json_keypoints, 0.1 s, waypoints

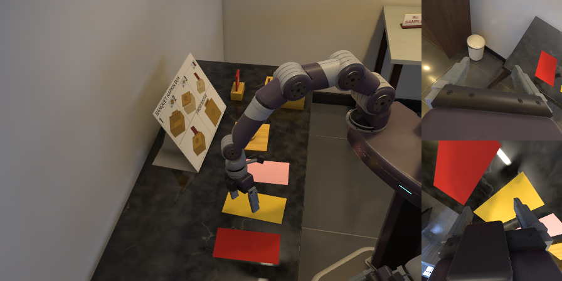R 492 -252 80, -8 21 -97, 17 -96 -22, 94. L 484 242 173, 80 -24 -55, -26 -96 6, 94. Base. Camera 1010 554 1226, -33 -66 -67, -87 49 -5
{"right": {"points": [501.3, -277.4, 196.5, 482.2, -197.2, 92.3, 501.3, -306.7, 66.9]}, "left": {"points": [389.0, 271.4, 239.1, 469.8, 187.1, 175.8, 499.1, 297.1, 169.3]}, "base": [0.0, 0.0, 0.000]}

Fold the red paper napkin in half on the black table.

{"right": {"points": [544.9, -186.1, 189.5, 505.6, -134.4, 73.6, 576.9, -223.0, 66.0]}, "left": {"points": [389.0, 271.0, 239.0, 469.8, 186.5, 176.0, 499.2, 296.4, 169.3]}}
